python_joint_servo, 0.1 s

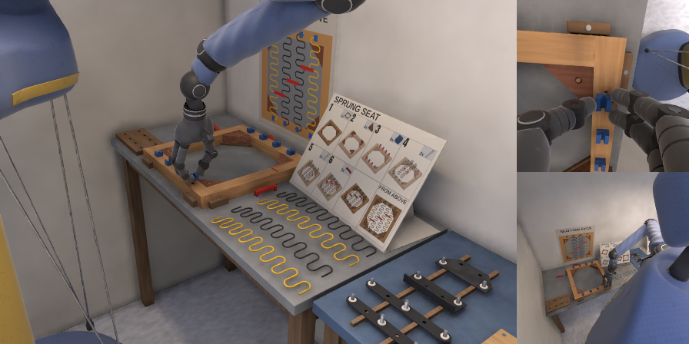R joints 79 65 -124 136 -50 -33 -11, 394 -298 79, 6 13 -99, -93 37 0, 16, tips 0 -20 176, 15 19 178, -15 19 178. Torso joints 887. Base. Camera -541 -1128 696, 75 49 -45, 55 -84 0
arm.servo_j([1.384, 1.137, -2.168, 2.372, -0.867, -0.570, -0.188])
arm.gripper.move(0.016)
arm.move_thumb(0.000, -0.020, 0.176)
arm.move_index(0.015, 0.019, 0.178)
arm.move_middle(-0.015, 0.019, 0.178)
torso.move(0.887)
base.move(0.000, 0.000, 0.000)

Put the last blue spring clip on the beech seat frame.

arm.servo_j([1.378, 1.135, -2.168, 2.370, -0.863, -0.574, -0.190])
arm.gripper.move(0.001)
arm.move_thumb(0.000, -0.015, 0.174)
arm.move_index(0.015, 0.015, 0.177)
arm.move_middle(-0.015, 0.015, 0.176)
